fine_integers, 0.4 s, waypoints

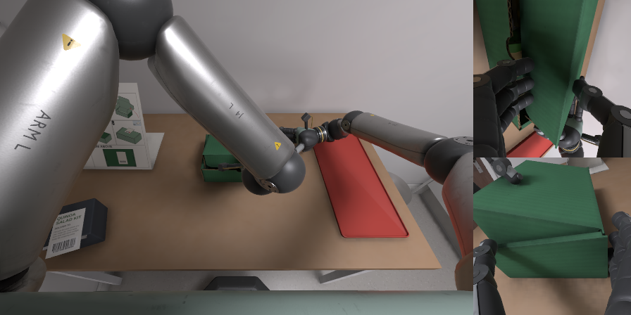R 589 -142 873, -21 96 -17, 96 16 -24, 126, tips 0 -75 145, 23 73 146, 0 73 146, -23 72 147. L 509 -52 915, 73 -1 -69, 69 0 73, 43, tips 0 32 145, 23 -28 146, 0 -29 146, -23 -29 146. Base. Head 0 52. Camera 130 -2 1406, 61 0 -79, 0 -100 0
58877,-14193,87343,-13043,-12650,-8078,12610,0,-7465,14495,2303,7259,14628,0,7333,14631,-2303,7244,14678,50881,-5220,91505,17451,17369,7429,4282,0,3193,14468,2303,-2835,14625,0,-2859,14611,-2303,-2908,14625,0,0,0,-26,9087

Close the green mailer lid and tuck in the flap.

58901,-14178,87327,-13043,-12645,-8073,12610,0,-7483,14484,2303,7268,14621,0,7342,14623,-2303,7280,14731,49155,-5150,91082,18824,18738,5789,4531,0,3306,14478,2303,-2988,14632,0,-2946,14613,-2303,-2995,14626,-6,1,1,-31,9090
